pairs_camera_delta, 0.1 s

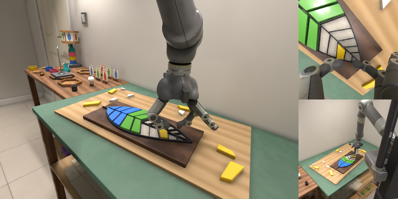R 75 87 493, -2 89 46, 98 -7 17, 23, tips 0 -25 158, 30 123 159, 0 22 160, -30 122 159. Base. Camera 339, 6 -92 -39

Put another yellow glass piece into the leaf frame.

position x=+46 y=+1 z=-12 rotation rx=-0.5 ry=-10.2 rz=-4.6 thumb thumb_x=+0 thumb_y=+0 thumb_z=+0 index index_x=+0 index_y=+3 index_z=-3 middle middle_x=+0 middle_y=+0 middle_z=+0 ring ring_x=+0 ring_y=+3 ring_z=-3 | base forward=+0 left=+0 turn_left=+0.0
